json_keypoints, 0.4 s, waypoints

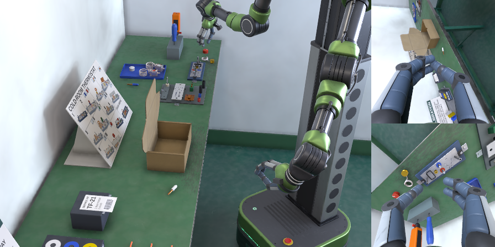R 114 -718 967, 14 -9 -99, 93 35 10, 40, tips 0 -29 146, 12 28 147, -12 28 147. L 615 418 1060, 8 -90 -43, 10 44 -90, 0, tips 0 3 144, 12 -5 146, -12 -5 146. Base. Camera 1463 1389 2068, -42 -72 -54, -86 50 0
{"right": {"points": [96.7, -706.4, 1085.6, 86.1, -728.1, 964.3, 141.7, -707.1, 970.4], "thumb": [0.0, -28.9, 145.6], "index": [11.5, 27.9, 146.6], "middle": [-11.5, 27.9, 146.6]}, "left": {"points": [605.2, 526.0, 1111.3, 615.9, 422.4, 1050.9, 614.0, 413.7, 1068.8], "thumb": [0.0, 3.0, 144.4], "index": [11.5, -5.2, 146.1], "middle": [-11.5, -5.2, 146.1]}, "base": [0.0, 0.0, 0.000]}

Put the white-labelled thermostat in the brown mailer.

{"right": {"points": [96.9, -705.8, 1085.8, 86.3, -727.7, 964.6, 142.0, -706.6, 970.7], "thumb": [0.0, -29.1, 145.7], "index": [11.5, 28.6, 146.1], "middle": [-11.5, 28.6, 146.1]}, "left": {"points": [605.5, 526.2, 1110.7, 616.2, 422.7, 1050.2, 614.2, 413.7, 1068.6], "thumb": [0.0, 3.0, 144.0], "index": [11.5, -3.2, 146.1], "middle": [-11.5, -3.2, 146.1]}, "base": [2.7, -88.7, 0.153]}
